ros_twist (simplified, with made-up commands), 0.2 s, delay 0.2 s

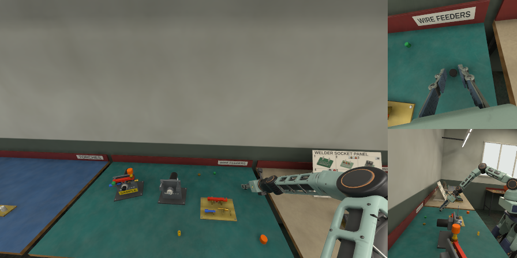R 690 -77 35, 59 25 -76, 39 -92 0, 36. Base. Camera 10 153 769, 88 18 -44, 20 -98 0

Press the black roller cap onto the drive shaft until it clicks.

twist: {linear: {x: 0.000, y: 0.000, z: 0.000}, angular: {x: 0.00, y: 0.00, z: 0.00}}
gripper: {position: 0.036}
cmd_vel: {linear: {x: 0.000, y: 0.000}, angular: {z: 0.00}}
